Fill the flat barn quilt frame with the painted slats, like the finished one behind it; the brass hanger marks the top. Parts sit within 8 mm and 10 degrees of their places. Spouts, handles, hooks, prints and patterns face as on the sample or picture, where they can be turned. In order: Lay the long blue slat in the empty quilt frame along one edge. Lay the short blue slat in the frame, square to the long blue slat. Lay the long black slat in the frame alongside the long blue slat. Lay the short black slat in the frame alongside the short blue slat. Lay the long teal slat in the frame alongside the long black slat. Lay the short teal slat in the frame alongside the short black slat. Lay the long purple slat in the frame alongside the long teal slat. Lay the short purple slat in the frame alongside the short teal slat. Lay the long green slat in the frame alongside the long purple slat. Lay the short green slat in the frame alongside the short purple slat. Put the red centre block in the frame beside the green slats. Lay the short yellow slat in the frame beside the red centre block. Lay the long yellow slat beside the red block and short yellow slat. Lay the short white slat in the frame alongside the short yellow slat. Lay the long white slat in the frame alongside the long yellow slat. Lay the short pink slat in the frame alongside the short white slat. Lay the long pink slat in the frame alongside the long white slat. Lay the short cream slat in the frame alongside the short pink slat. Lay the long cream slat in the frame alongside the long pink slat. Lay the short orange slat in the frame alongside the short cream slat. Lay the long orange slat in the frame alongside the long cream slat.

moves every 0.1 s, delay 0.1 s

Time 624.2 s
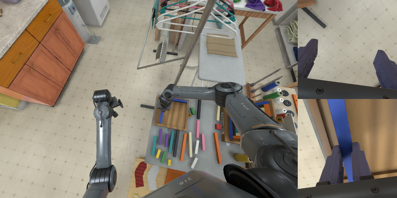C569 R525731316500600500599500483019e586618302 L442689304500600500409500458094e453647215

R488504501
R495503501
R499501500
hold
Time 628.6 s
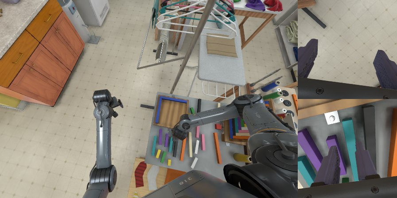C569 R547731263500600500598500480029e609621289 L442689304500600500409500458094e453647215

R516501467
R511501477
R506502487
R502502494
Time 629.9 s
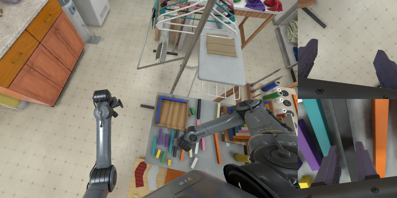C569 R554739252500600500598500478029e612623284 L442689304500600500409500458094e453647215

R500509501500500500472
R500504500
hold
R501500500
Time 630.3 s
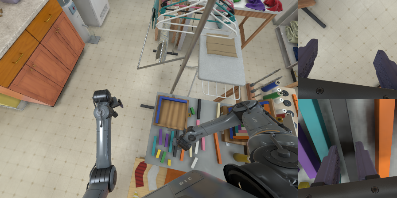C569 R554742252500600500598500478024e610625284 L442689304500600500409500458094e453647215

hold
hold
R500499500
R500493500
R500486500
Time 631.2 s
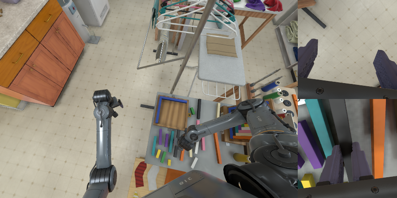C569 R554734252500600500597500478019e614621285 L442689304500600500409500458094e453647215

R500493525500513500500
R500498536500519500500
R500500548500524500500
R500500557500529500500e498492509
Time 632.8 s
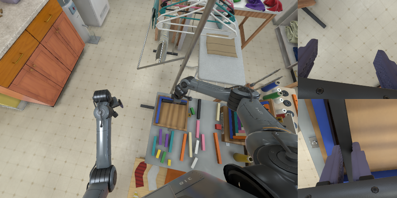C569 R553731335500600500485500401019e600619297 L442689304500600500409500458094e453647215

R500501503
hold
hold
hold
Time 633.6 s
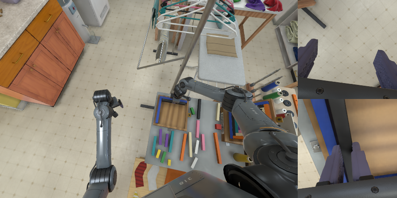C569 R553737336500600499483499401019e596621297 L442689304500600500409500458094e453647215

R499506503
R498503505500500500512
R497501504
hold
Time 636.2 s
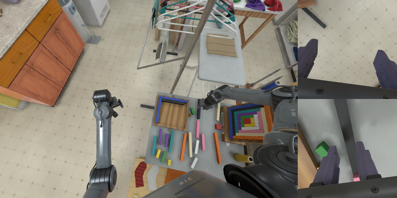C569 R608732322500600500598500478031e628599288 L442689304500600500409500458094e453647215

hold
hold
hold
R500507502
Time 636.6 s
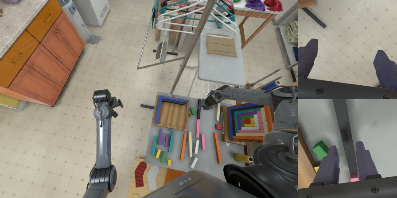C569 R609733322500600500598500480031e628599288 L442689304500600500409500458094e453647215

R501514504
R500518503
R501519503
R501515502
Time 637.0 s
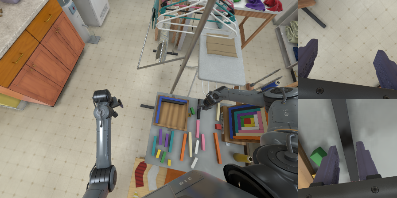C569 R609739323500600500598500480031e625603289 L442689304500600500409500458094e453647215

R500508501500500500470
R500503500
hold
hold
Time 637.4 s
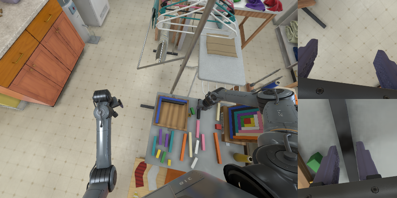C569 R609742324500600499598500480031e622607290 L442689304500600500409500458094e453647215

hold
hold
R500499500
R500493500
R500485501
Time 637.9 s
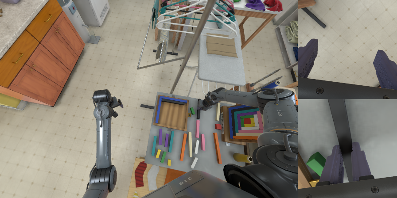C569 R609742324500600499598500480019e622607290 L442689304500600500409500458094e453647215

R500478501
R498476500
R494480499
R487486499
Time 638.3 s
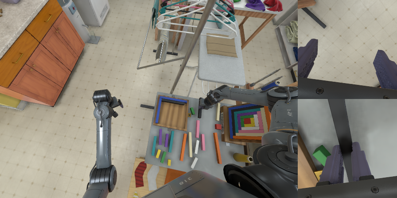C569 R608734324500600500598500480019e627600289 L442689304500600500409500458094e453647215

R475493497e497497505
R463498497e491503508
R451500497500499500500e486509510
R444501496e482512511
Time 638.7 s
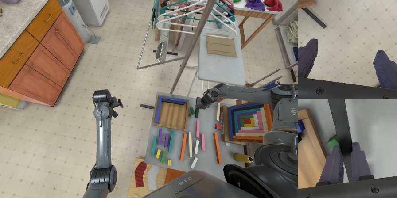C569 R598730323500600500598500480019e627599290 L442689304500600500409500458094e453647215

R439501495e477515513
R436500495
R435500495500499500500
R436500494
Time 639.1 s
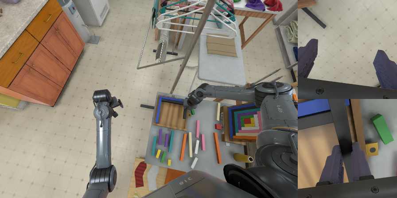C569 R572730320500600500598500481019e617605296 L442689304500600500409500458094e453647215

R436500495
R438500495500499500500
R445500496
R453501497
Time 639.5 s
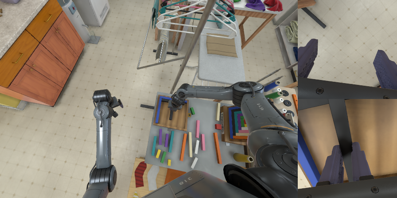C569 R544730317500600500598500482019e600613301 L442688304500600500409500458094e453647215

R465503497
R476504498
R487504499
R494503500
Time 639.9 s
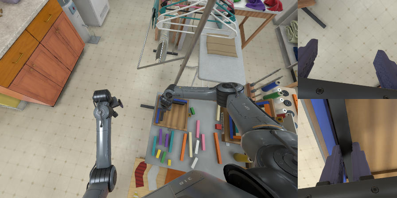C569 R528731316500600500598500482019e587618302 L442688304500600500409500458094e453647215

hold
hold
hold
hold
R500509499
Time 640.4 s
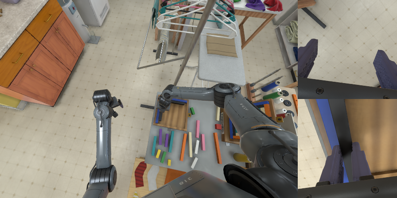C569 R526732316500600500598500482019e585619302 L442688304500600500409500458094e453647215

R500517499500499500500
R500516499
R500511501
R498506504e493500501
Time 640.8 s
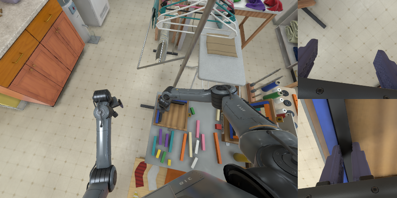C569 R526737315500600500599500483019e583621301 L442688304500600500409500458094e453647215

R497503505500500500510
R497501504500500500507
hold
hold
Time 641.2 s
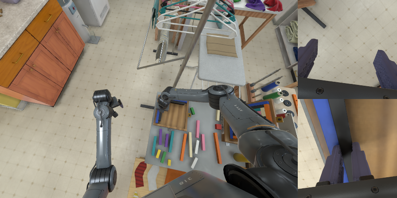C569 R525739317500600500599500483019e580622301 L442689304500600500409500458094e453647215

hold
hold
hold
hold
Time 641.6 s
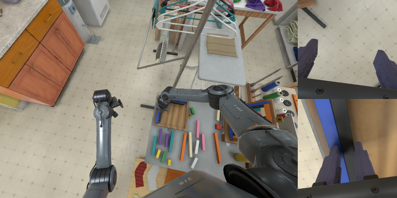C569 R525739317500600500599500483026e580622301 L442689304500600500409500458094e453647215

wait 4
R500496500
R500492499
R501488496
R503487490
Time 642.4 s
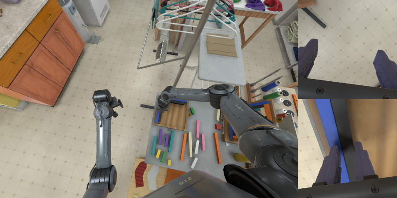C569 R525737317500600500599500483026e581621301 L442689304500600500409500458094e453647215

R507490477500501500500
R511493463
R515497448
R518500440500501500500
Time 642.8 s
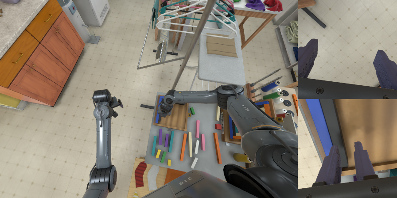C569 R529732304500600500598500482026e589620300 L442689304500600500409500458094e453647215

R519501436
R519500436500501500500e522504485
R518500436e518505485
R517501440500501500500e516506484
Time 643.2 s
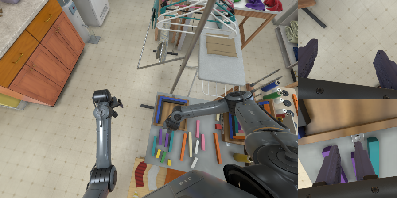C569 R538732276500600500598500481026e600622294 L442689304500600500409500458094e453647215

R515502450e513506486
R511502463e508505490
R506501478
R503501489
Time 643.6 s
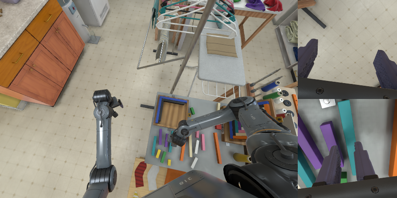C569 R544733256500600500598500480026e606624288 L442689304500600500409500458094e453647215

hold
hold
hold
R500507501
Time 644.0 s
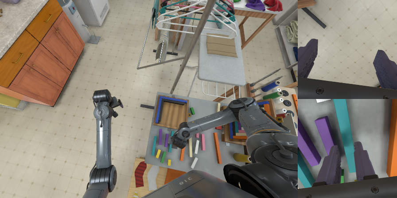C569 R544733255500600500598500480026e606625287 L442689304500600500409500458094e453647215

R500513501500501500500
R500517500
R500517500
R500513500
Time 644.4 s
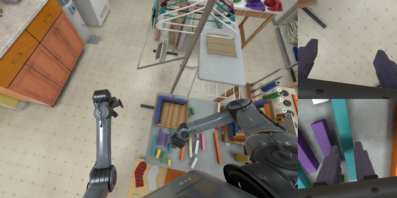C569 R544739255500600500598500479026e605627286 L442689304500600500409500458094e453647215

R500507500500500501475
R500503500
hold
hold
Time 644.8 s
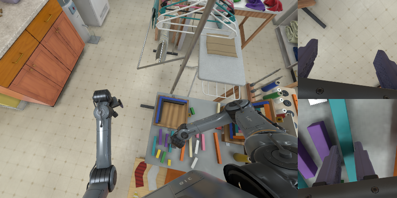C569 R545742255499600500598501479026e604628286 L442689304500600500409500458094e453647215

hold
hold
R500499500
R500493500
R499486500
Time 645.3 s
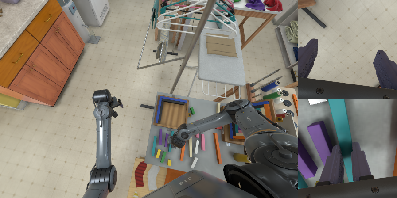C569 R545742255499600500598501479019e604628286 L442689304500600500409500458094e453647215

R500479501
R501476503500498499500
R501480509500494499500
R501487517500490500500
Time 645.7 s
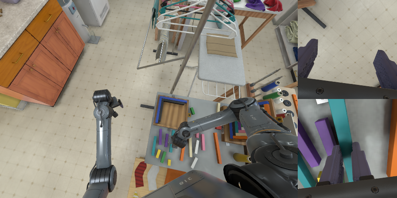C569 R545732256500600500598500482019e607625287 L442689304500600500409500458094e453647215

R503493530499482500500
R505498543500475500500
R506500554500468500500
R508500560500463500500e495477522
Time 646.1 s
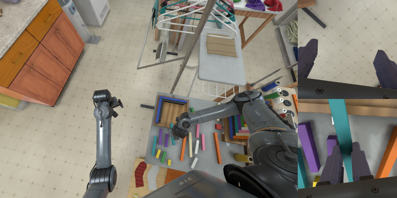C569 R546730271500600500599500513019e607618293 L442689304500600500409500458094e453647215

R508500565500462500500e493477521
R508500566500461500500e491480518
R507500565500460500500e489482517
R507500564500460500500
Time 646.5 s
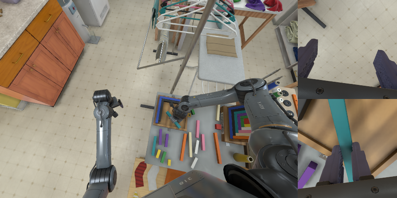C569 R549730300500600500575501566019e604609301 L442689304500600500409500458094e453647215

R507500560500463500500
R506501554501467500500
R505503542501474500500
R503504529500482500500
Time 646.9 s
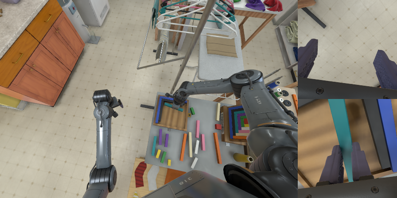C569 R551730325500600500531500595019e597604307 L442689304500600500409500458094e453647215

R502504516500489500500
R501503508501495500500
hold
R500501500
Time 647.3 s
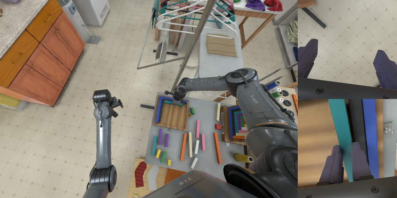C569 R552732332500600500517500598019e593604309 L442689304500600500409500458094e453647215

hold
hold
R500508499
R500516499
R500516499
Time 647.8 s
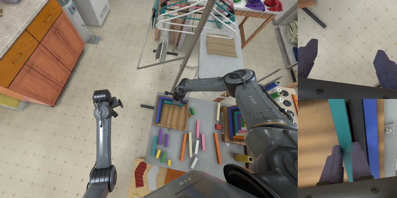C569 R552735332500600500517500598019e592605309 L442689304500600500409500458094e453647215

R500511501
R499506504
R497503505500499500512
R497501504
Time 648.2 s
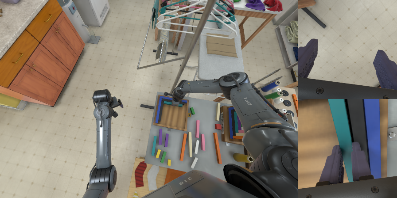C569 R552739332500600500517500598019e589608308 L442689304500600500409500458094e453647215

hold
hold
hold
hold
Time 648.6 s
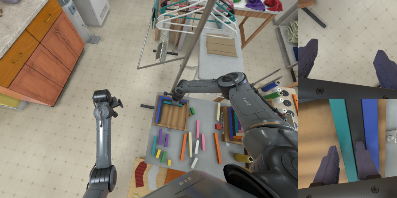C569 R551739333500600500517500599031e588609308 L442689304500600500409500458094e453647215

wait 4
R501500500
hold
hold
hold
R500497500
R500493499
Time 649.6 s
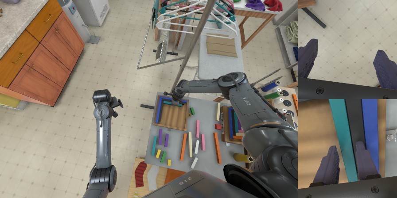C569 R551739333500600500517500599031e588609308 L442689304500600500409500458094e453647215

R499489499500501500500
R498487496500503500500
R495489490500506500500
R492493483499509500500
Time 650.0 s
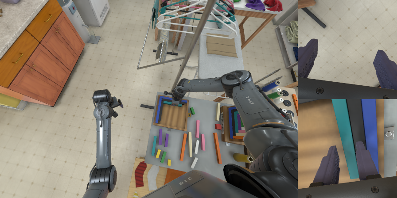C569 R551735332500600500519500598031e591606309 L442689304500600500409500458094e453647215

R486497473499513500500
R482499465500518500500
R479500456500523500500
R476500449500526500500
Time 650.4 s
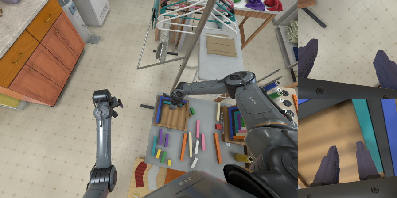C569 R546733321500600500538500592031e593607307 L442689304500600500409500458094e453647215

R473500445500528500500
R472501443500530500500e491519491
R471501442500531500500
R471500442500530500500
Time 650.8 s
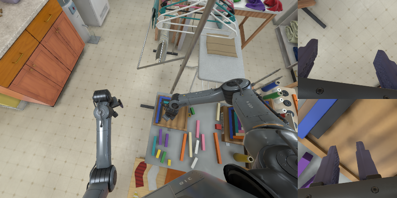C569 R535733297500600500573500569031e592614303 L442689304500600500409500458094e453647215

R472500442500530500500
R472500443500530500500
R473500446499529500500
R475500450499527500500
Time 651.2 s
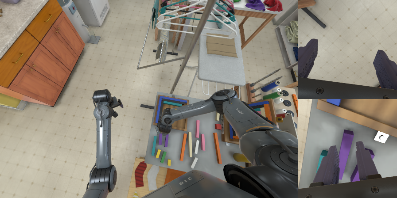C569 R523733271500600500596500529031e586626295 L442689304500600500409500458094e453647215

R479500457500523500500
R483501464500519500500
R488501474500514500500
R492501483500509500500
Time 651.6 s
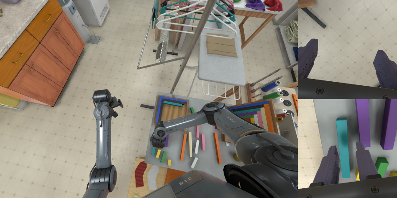C569 R513733252500600500600500494031e579637285 L442689304500600500409500458094e453647215

R495501491500505500500
R498501496
R499501499500501500500
hold
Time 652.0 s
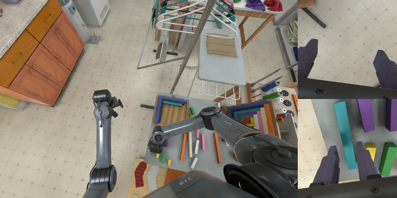C569 R511733247500600500599500485031e577640281 L442689304500600500409500458094e453647215

hold
hold
R500506501
R500513501
